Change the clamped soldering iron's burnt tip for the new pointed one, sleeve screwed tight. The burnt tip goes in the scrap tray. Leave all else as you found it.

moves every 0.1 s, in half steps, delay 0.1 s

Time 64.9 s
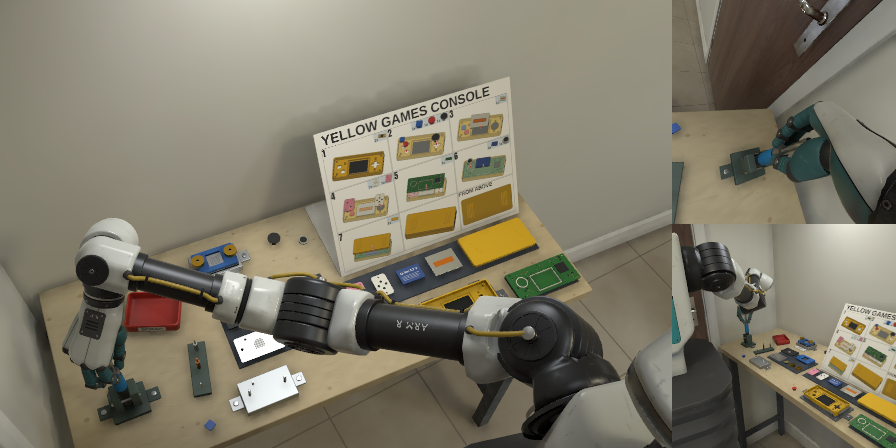C553 R422760369500600499470499405009t517535625i524557626m506560626r490543556l478542551e501714369

R497496497501520502500t500498500i500503500m500503500
R499496498502542499500t499496500i500505500m500505500
R502496499500562500500t498492499i500509500m500507500r500499502l500499501
R503496497500574500500t497492499i499508500r500498506l501498505
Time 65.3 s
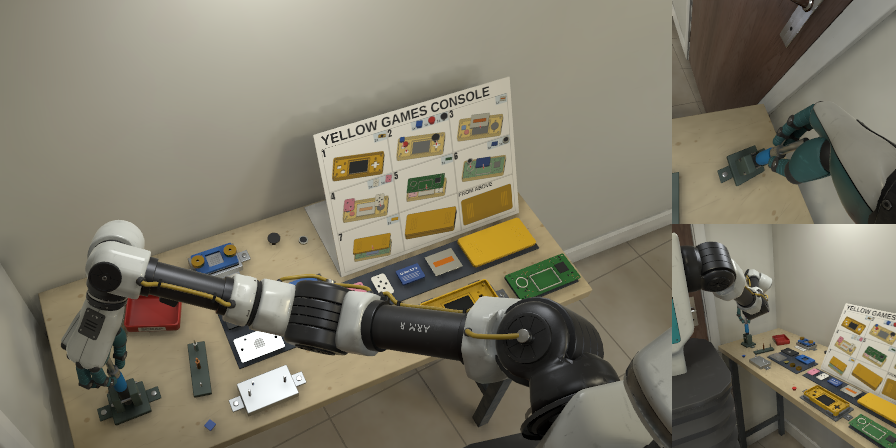C553 R421760370500600500446501416019t517530625i524563626m506565626r490543556l478542551e508722373

R507496496500584500500t498495499i499504499r500498504l500498504
R505496496500594500500t499499500i500501500r500498506l501499506
R503496495498600501500m500500499r500499505
R501496494498606501500t500501500r500499505l501500504
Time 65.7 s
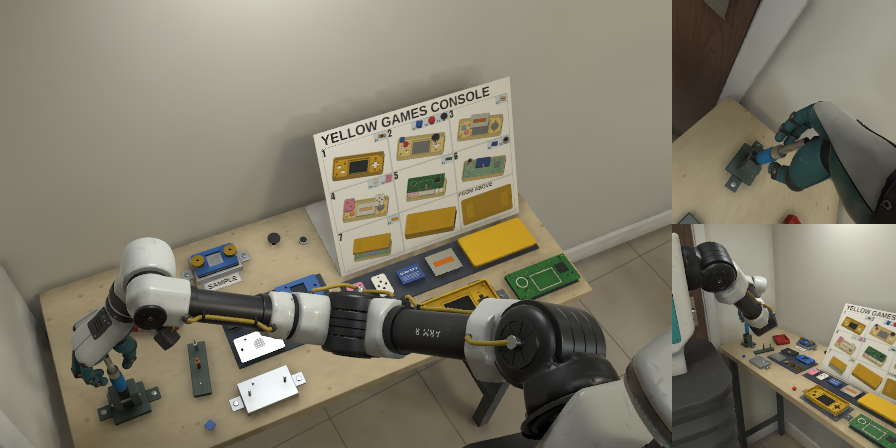C553 R421760369500600500407500463028t515525624i524568626m506568626r490540563l479539557e519734374

R502498496500610500500r500500502l500500502
R502498496502610499500r500500501
R502498496502610499500
R500498497502610499500
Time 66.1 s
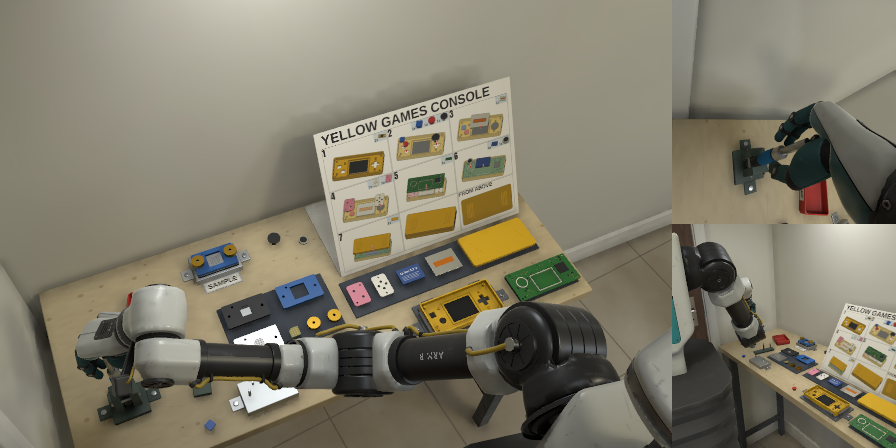C553 R421760369500600499407500537027t515526624i524567626m506568625r490540566l479539559e519741359

R502498499502610499500
R503496497502604499500
R502496496503570497500
R502496496503532497500
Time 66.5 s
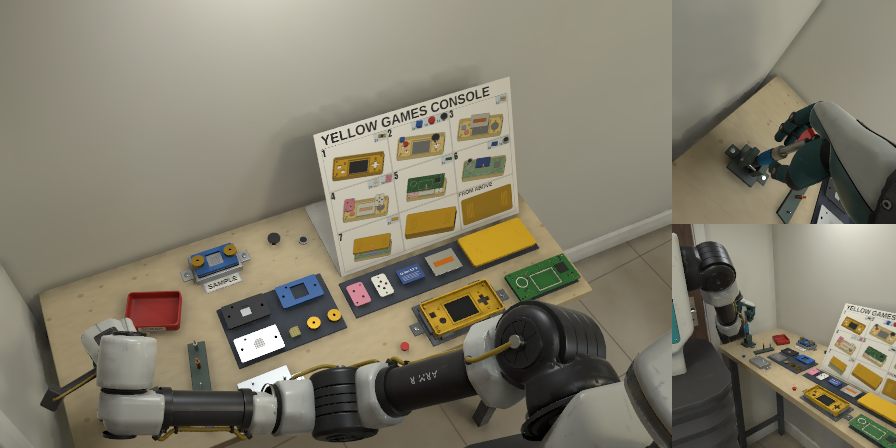C553 R421760369499600499450500587027t515526624i524567626m506568625r490540566l479539559e511736345

hold
hold
hold
R503496497
